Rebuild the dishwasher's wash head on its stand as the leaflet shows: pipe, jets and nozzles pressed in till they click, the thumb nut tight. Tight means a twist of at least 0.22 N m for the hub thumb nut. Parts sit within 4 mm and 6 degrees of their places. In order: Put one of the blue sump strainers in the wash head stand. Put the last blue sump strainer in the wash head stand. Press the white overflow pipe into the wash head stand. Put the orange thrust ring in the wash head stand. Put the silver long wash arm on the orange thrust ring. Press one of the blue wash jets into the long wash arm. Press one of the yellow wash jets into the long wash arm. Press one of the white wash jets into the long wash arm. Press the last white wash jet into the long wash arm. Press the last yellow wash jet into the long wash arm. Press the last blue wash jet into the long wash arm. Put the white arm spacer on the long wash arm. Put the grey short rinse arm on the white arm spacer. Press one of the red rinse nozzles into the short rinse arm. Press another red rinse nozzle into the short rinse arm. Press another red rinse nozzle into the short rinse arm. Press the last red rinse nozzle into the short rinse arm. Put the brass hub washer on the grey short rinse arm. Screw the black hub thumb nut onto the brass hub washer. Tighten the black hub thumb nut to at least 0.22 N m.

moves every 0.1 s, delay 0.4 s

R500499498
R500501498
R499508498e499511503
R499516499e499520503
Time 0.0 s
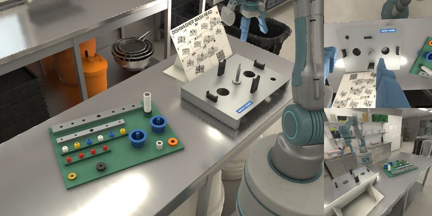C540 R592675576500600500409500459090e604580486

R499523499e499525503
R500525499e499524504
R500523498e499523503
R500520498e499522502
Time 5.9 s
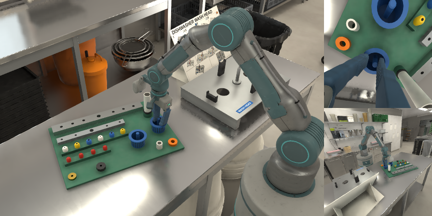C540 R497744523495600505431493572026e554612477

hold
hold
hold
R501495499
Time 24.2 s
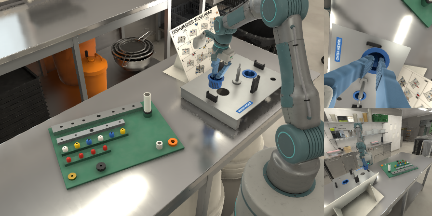C540 R566716568495600505431493572012e592600487

R514503509
R507501504
hold
hold
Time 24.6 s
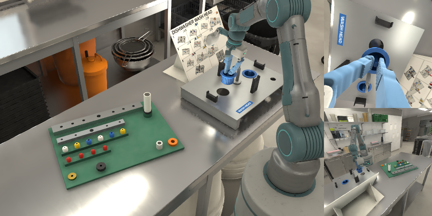C540 R581719580495600505431493572012e599605495

hold
hold
hold
R498498498
hold
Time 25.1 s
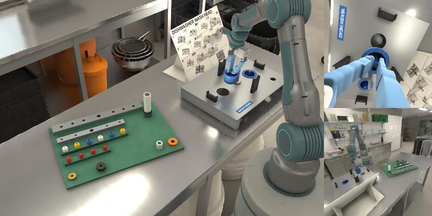C540 R584720582495600505431493572012e600607498

hold
R500499498
hold
R499499498
R493501492
R485503485
R482506481501500499500
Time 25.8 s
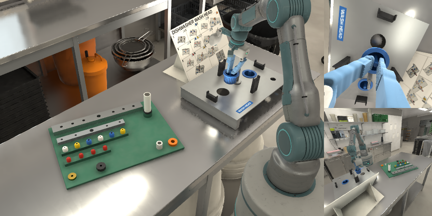C540 R584720582495600505431493572012e600607498

R483509482
R488512487
R494514493
R498512497500500500500
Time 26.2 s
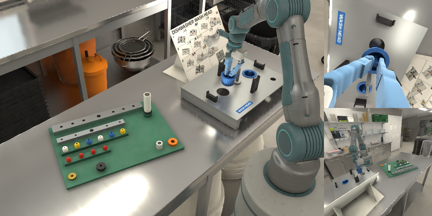C540 R580721578495600505431493572012e599606496

R499508498
R500505498
R500504498
R500504499
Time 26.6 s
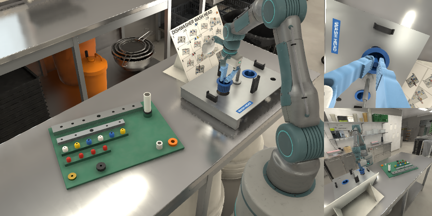C540 R576726574496600506431493572012e596605495

R500504499
R500503499
hold
hold
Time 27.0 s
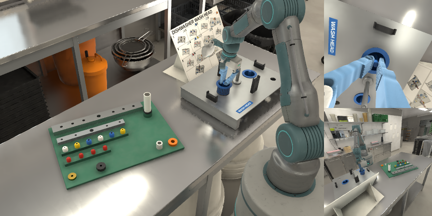C540 R576730574496600506431493572012e595607497

hold
R500502499
R500507499
R500512499
R500515498
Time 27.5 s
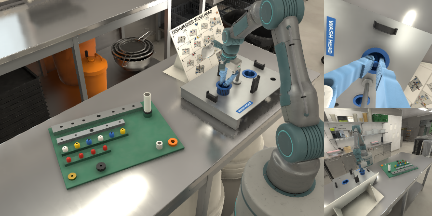C540 R575732574496600506431493572012e595607497

R500514498
R500512498
R500509499
R500506499
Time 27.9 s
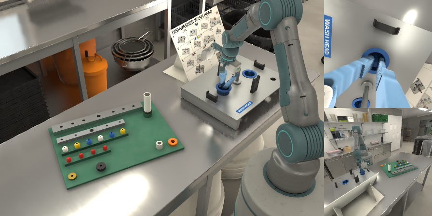C540 R576735574496600506431493572012e595609499

R500502499
hold
hold
hold
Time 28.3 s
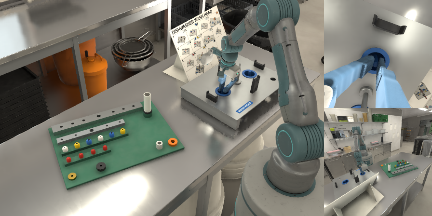C540 R576741574496600506431493572012e594612502

R500499499500500500514
hold
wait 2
R500497498
R499490499
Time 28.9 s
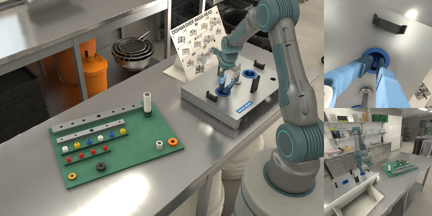C540 R575741574496600506431493572023e594612502

R497482500
R491477498
R484476495500500500520
R471477491499500499500
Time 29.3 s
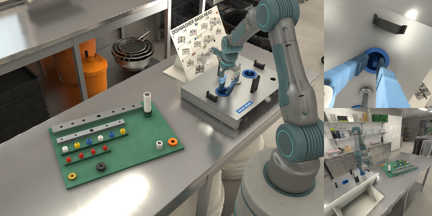C540 R576741574496600506431493572026e594612502

R460479489
R452483487
R450484485499500500500
R449486485
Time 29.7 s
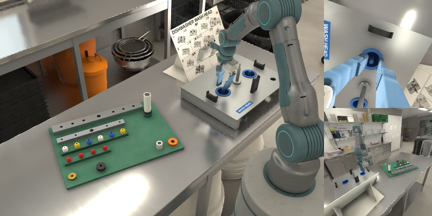C540 R571732573496600506431493572029e593608498

R449488485499500500500
R449490485499500499500
R448491485
R448493485499500500500
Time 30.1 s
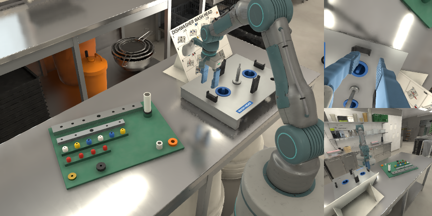C540 R550725568497600504431495572046e585607493

R449494485
R449495485499500500500
R449496485
R449497485499500500500
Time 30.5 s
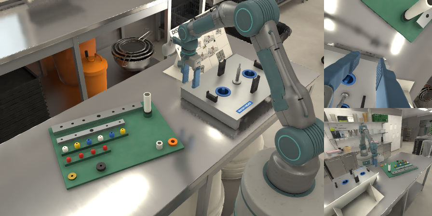C540 R530721563499600504431497572046e574609490

R450499485
R456502487499499501500
R463504489499499501500
R475504493499500501500
